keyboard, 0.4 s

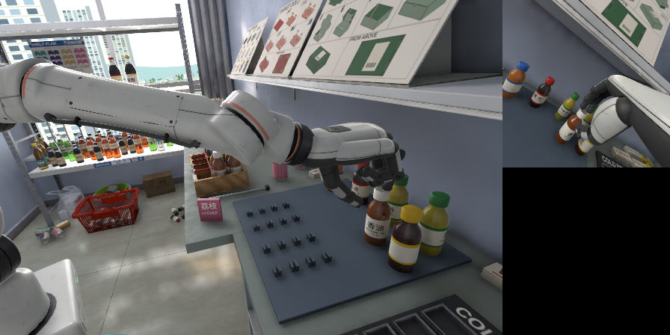R 208 239 416, 47 87 13, 84 -49 23, 40, tips 21 36 177, 33 97 178, 9 97 178, -14 57 94, -31 56 84. Base. Camera 1219, -3 39 92, 100 8 0

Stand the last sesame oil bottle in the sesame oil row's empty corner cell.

> d23 f12 w5
